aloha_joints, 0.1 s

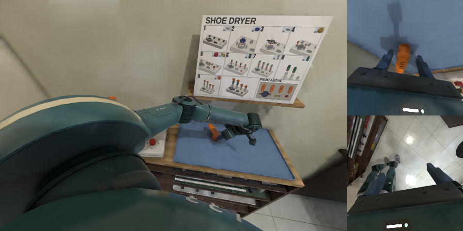R joints 89 92 -66 132 -75 106 -138, 283 -362 337, 0 0 -100, 0 -100 0, 110. L joints 68 18 -86 57 -128 90 -56, 576 217 71, 7 43 -90, -99 17 0, 62. Torso joints 492. Base. Head 49 41. Camera 84 64 608, 49 57 -66, 76 -65 0
[1.186, 0.307, -1.508, 1.000, -2.234, 1.579, -0.975, 0.56, 1.552, 1.606, -1.160, 2.302, -1.300, 1.858, -2.405, 1.00, 0.492, 0.000, 0.000, 0.000, 0.862, 0.720]

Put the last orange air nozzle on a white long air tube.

[1.165, 0.312, -1.517, 0.938, -2.241, 1.518, -1.015, 0.56, 1.552, 1.606, -1.160, 2.302, -1.300, 1.858, -2.405, 1.00, 0.492, 0.000, 0.000, 0.000, 0.860, 0.720]
